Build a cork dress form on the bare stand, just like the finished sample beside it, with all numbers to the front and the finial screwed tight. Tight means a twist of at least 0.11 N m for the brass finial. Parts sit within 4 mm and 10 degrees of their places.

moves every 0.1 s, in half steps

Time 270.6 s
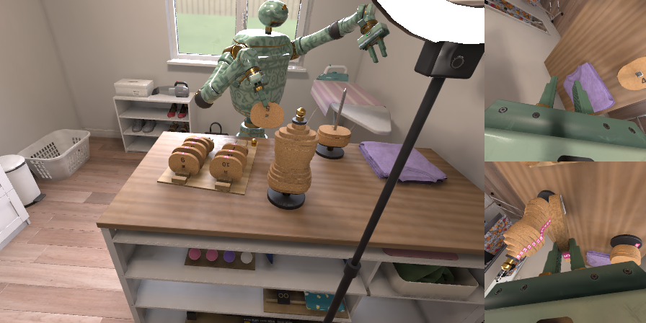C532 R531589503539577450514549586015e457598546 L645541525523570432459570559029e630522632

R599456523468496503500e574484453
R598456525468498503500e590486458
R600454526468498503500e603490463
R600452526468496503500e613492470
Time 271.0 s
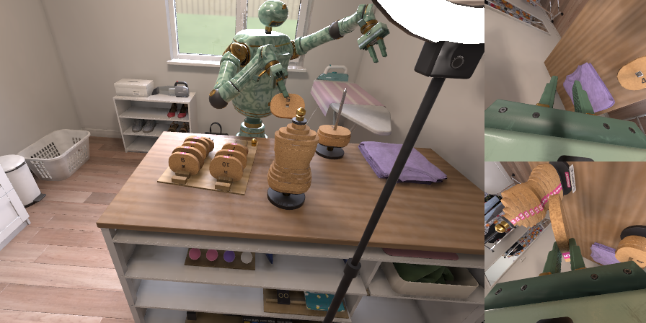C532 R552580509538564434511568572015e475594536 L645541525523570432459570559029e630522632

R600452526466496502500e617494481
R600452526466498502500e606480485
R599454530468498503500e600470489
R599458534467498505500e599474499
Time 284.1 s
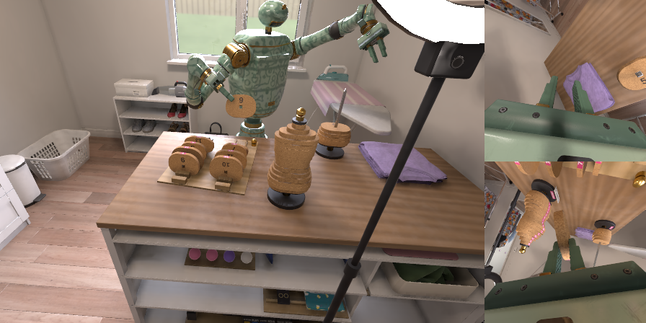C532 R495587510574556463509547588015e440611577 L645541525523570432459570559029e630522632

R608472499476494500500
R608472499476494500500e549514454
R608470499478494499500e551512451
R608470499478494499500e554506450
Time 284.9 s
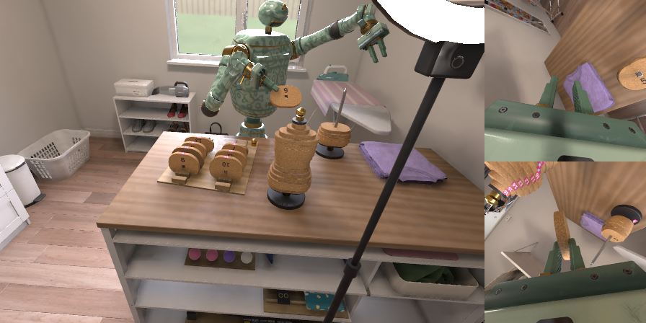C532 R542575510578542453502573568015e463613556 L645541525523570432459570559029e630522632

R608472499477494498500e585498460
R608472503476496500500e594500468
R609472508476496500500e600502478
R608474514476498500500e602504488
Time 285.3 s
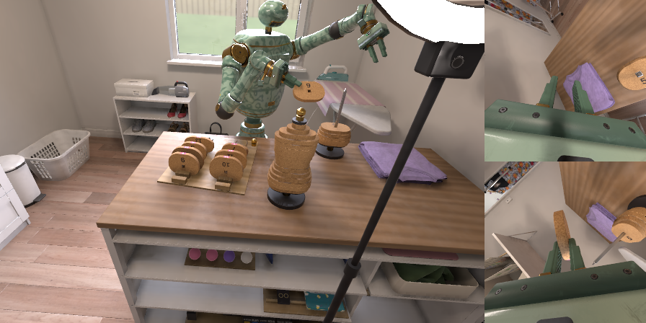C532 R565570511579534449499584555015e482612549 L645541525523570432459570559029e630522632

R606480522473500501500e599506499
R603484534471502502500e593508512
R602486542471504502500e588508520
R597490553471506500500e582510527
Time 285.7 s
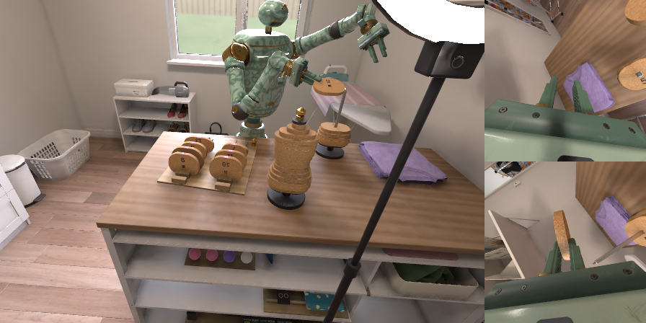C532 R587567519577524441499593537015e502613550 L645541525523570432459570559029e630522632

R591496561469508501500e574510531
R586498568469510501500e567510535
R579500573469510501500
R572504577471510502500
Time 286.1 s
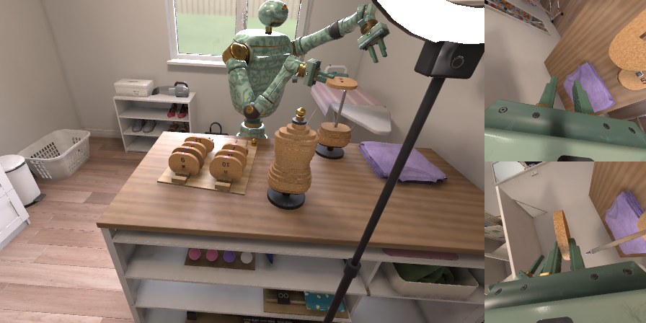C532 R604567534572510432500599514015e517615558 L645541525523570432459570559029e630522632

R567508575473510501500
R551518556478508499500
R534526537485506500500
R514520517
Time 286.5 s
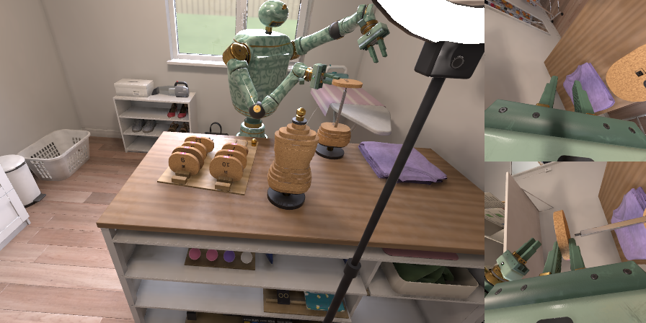C532 R614571544568500427500600500015e524616564 L645541525523570432459570559029e630522632

R502506505
hold
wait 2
R500500500498500499500
R498500499
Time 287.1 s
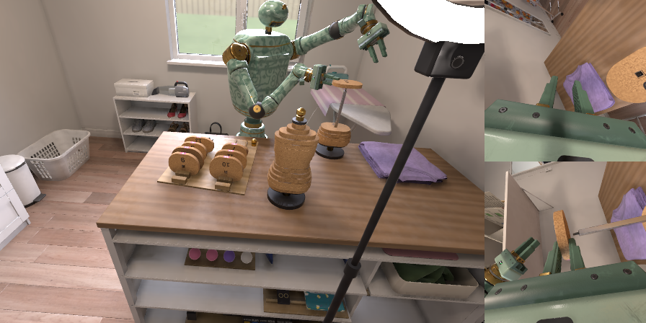C532 R614571545569500427500600500015e524616565 L645541525523570432459570559029e630522632

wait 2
R500498500
hold
R500500500
R499510502
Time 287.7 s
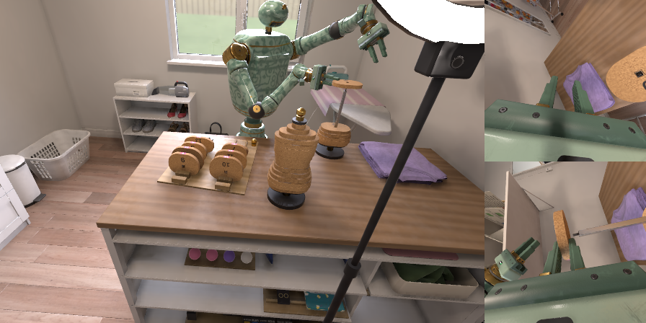C532 R614571544569500427500600500015e523616564 L645541525523570432459570559029e630522632

R501520503
R501522503
R499518502
R499518502
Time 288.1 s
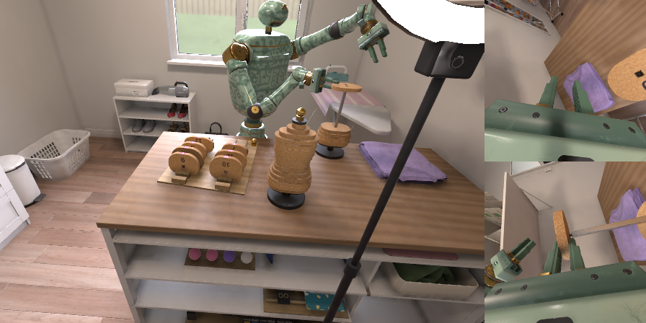C532 R614576544569500427500600500015e521618565 L645541525523570432459570559029e630522632

R500516500
R500510500
hold
hold
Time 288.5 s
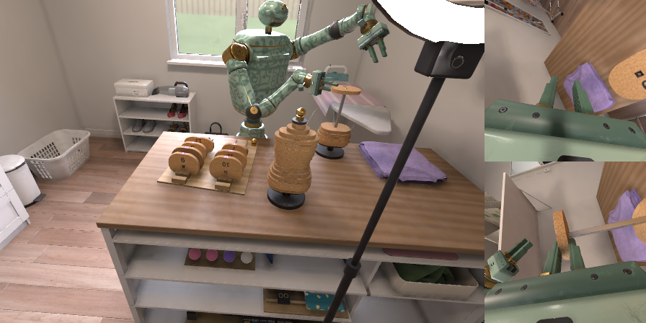C532 R614578544568500427500600500015e520619565 L645541525523570432459570559029e630522632

hold
R500524500
R500552500e473510496
R500576500e463514499
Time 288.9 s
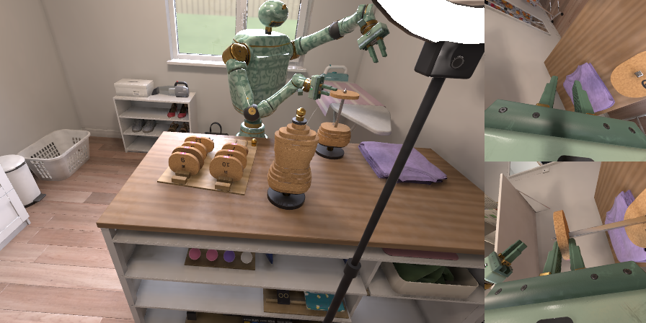C532 R614585544568499427500600500015e517620565 L645541525523570432459570559029e630522632

R500588500e463516503
R502598501502500501500e464518508
R502598501e469516510
R502592501e473512510
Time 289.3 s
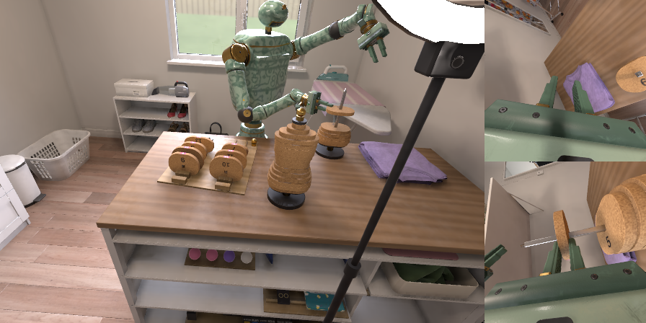C532 R614606545568500427500600500015e510623566 L645541525523570432459570559029e630522632

R503582499
R503564499
R503546499502500501510
R503524499502500501507
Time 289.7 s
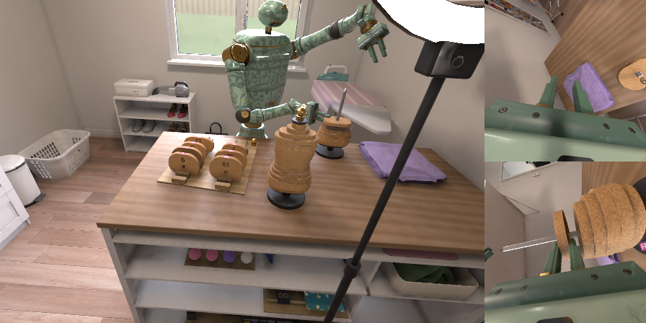C532 R614618545568500427500600500024e507625568 L645541525523570432459570559029e630522632

R501508498
R500498500
hold
hold
hold
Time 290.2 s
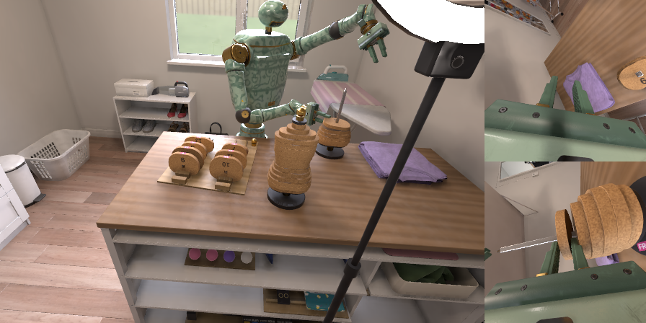C532 R614619544568500427500600501022e507625568 L645541525523570432459570559029e630522632

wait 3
R499498502
hold
hold
R488498517498498499500
R476494529500498500500
R466480531
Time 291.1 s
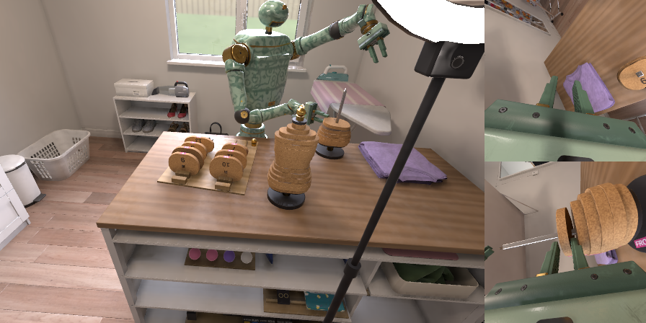C532 R612618547569500428500600501022e504626569 L645541525523570432459570559029e630522632

R461464522506502501500
R451464497517506501500e472504503
R438478472528510502500e465504499
R433490454531512503500
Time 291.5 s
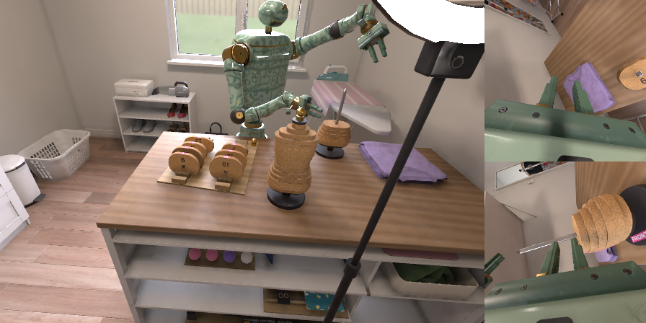C532 R602612547566510426499599512022e498628570 L645541525523570432459570559029e630522632

R433498450533512504503
R433500450534514502500
R431500453536514503500
R431502453535514505500
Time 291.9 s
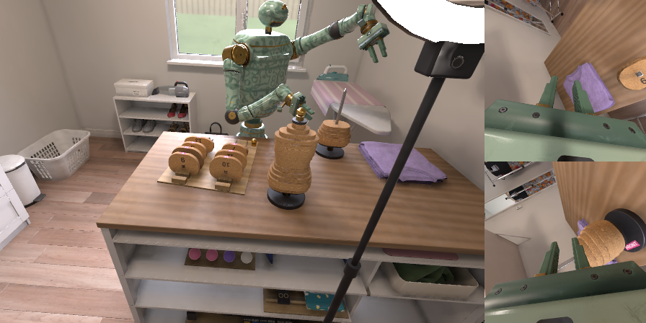C532 R588612536559531425499593537025e492629572 L645541525523570432459570559029e630522632

R429502452533514504500e483502503
R427502453534514502500
R424504454536512503500
R422504458536512503503
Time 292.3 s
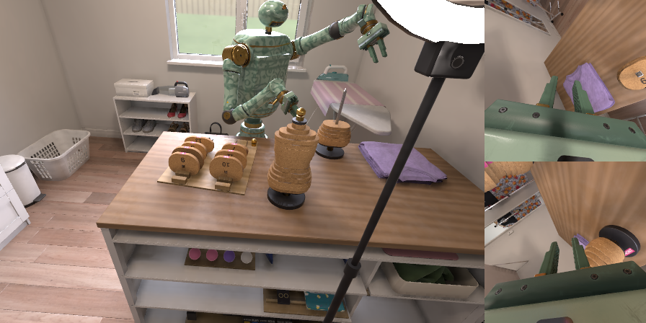C532 R572613526551551431501580560025e488629573 L645541525523570432459570559029e630522632

R420504459536512503500
R417506460536512503500
R413506460536512503500
R409508463534512502500
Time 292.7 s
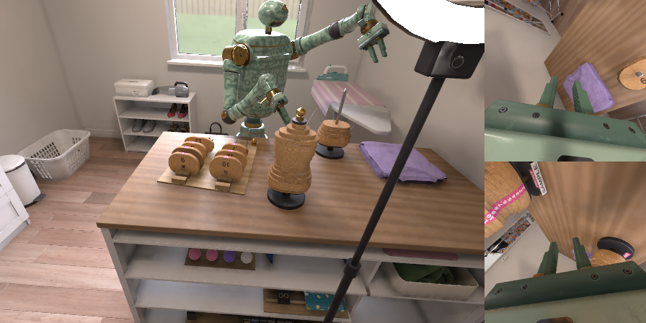C532 R555614517545569443505562578028e487629573 L645541525523570432459570559029e630522632

R407510464535512501500
R399512467537512501500
R395514470535510501500e419468461
R395516474533508500500e391458465
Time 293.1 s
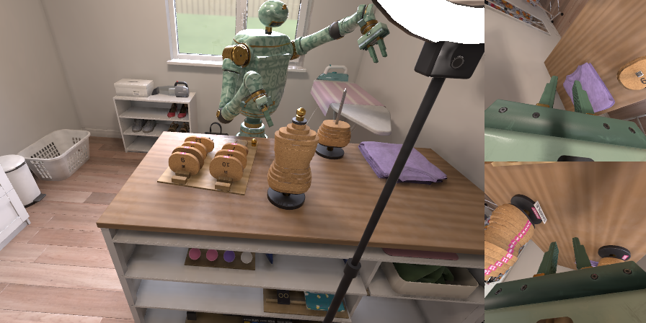C532 R534617510541581459511540591028e478626568 L645541525523570432459570559029e630522632

R393514480532508497503e395458480
R392514486530506496500e414466500
R394516491527504495500e431474512
R396520496525504494500e440480521
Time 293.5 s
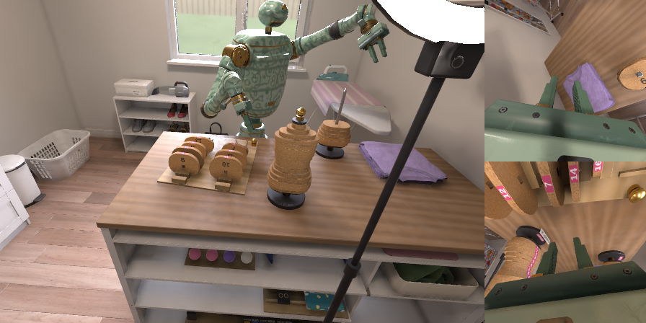C532 R511620507543587476516519597031e459619567 L645541525523570432459570559029e630522632

R397522499523502493500e446484526
R400526503519502493500e456488528
R407530506516500494500e467494529
R438540505511500494500e482500525
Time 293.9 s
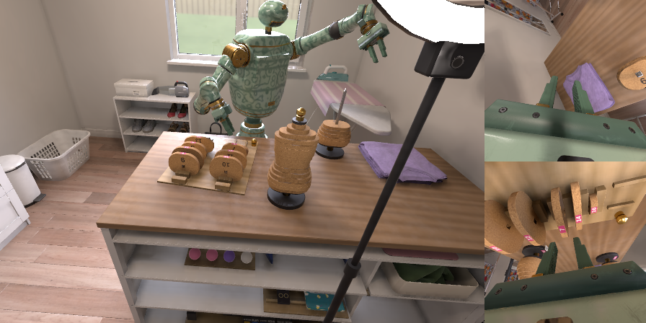C532 R490625507548587488518504598031e450616573 L645541525523570432459570559029e630522632

R471544500508500497500e493504519
R492530498e499504511
Re501502503
hold
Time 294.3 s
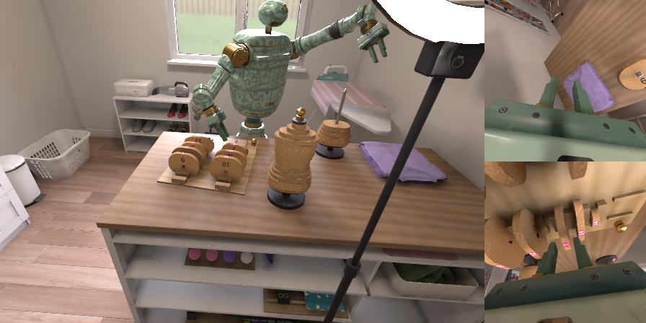C532 R486632507549587491518500598031e449617575 L645541525523570432459570559029e630522632

hold
R510518498499500497497
R518536495498502495495
R523542493499502493500
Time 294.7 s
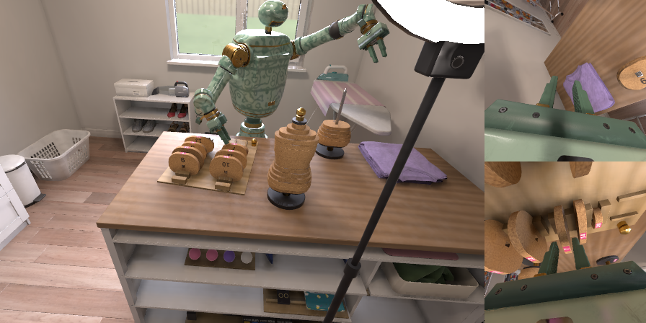C532 R489637506551585490519500598026e453620576 L645541525523570432459570559029e630522632

R523538493
R513524495
R504508500
hold
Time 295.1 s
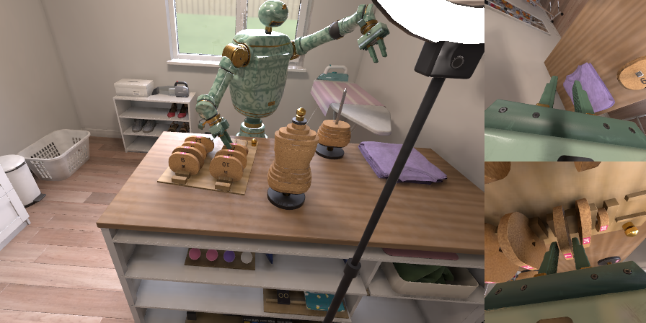C532 R491641505552585490519500598026e458623576 L645541525523570432459570559029e630522632

hold
hold
R500500500500500500482
hold
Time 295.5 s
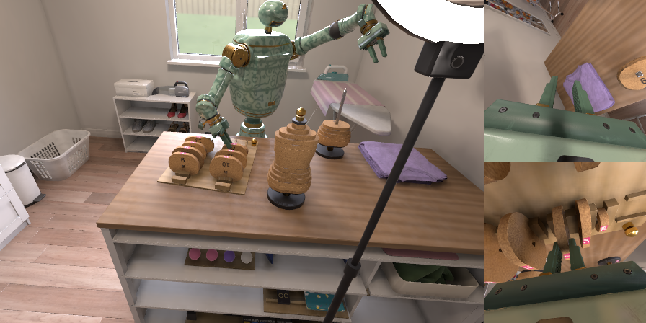C532 R491641505552585490519500598015e458623577 L645541525523570432459570559029e630522632

hold
hold
R499486502
R499462502e479486488
R511434496494498499500e474478479
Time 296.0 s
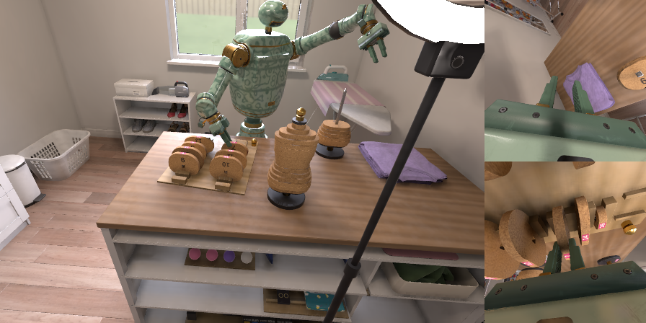C532 R491637505552585490519500598015e456622576 L645541525523570432459570559029e630522632

R529416489485498500500e482476472
R548408487477498503500e495480467
R562410489472498503500e509486467
R575416495469498501500e520492465
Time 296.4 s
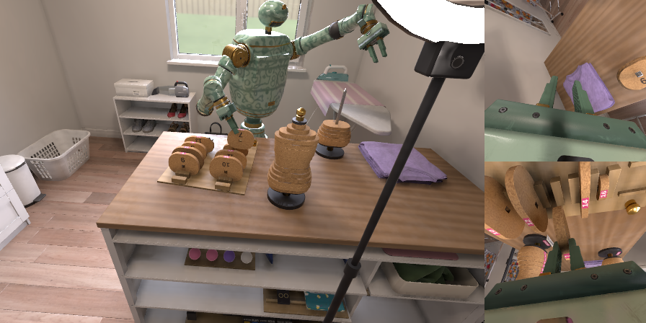C532 R500619503550583478517515597015e455617569 L645541525523570432459570559029e630522632

R583422501466496502500e533498467
R590430506466496502500e544502467
R596438511466496502500e552504469
R599444514466494502500e560506470
